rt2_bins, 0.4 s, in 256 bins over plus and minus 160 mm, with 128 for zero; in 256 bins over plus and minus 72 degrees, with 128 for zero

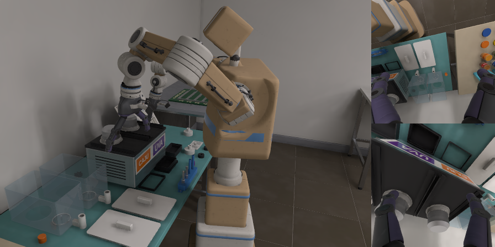R 416 -268 283, 25 3 -97, -14 99 0, 126, tips 0 -80 143, 0 79 144. L 348 332 470, 7 -4 -100, 42 91 0, 126, tips 0 94 133, 0 -94 134. Base. Camera 115 1167 868, 7 -93 -37, -100 -8 3

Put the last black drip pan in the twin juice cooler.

0 70 90 100 127 130 116 0 128 128 128 128 128 128 128 128 128 128 128 128 0 128 128 128 128 128 128 128 128 128
